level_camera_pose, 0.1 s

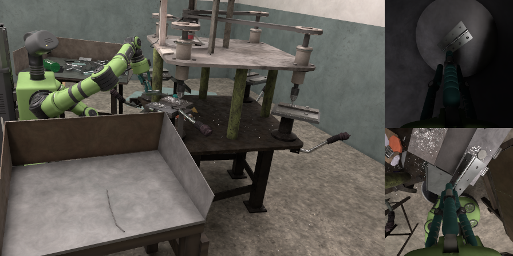R -179 489 1566, 34 94 3, 45 -13 -89, 12. L -319 1177 1684, 23 97 8, -62 21 -76, 30. Camera 1276, 4 40 92, 100 -9 0
R455622642534594503545487411012 L420794671523597508438521424030

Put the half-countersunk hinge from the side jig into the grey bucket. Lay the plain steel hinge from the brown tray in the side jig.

R455622642534594503544487411007 L420785671520598510443520421030
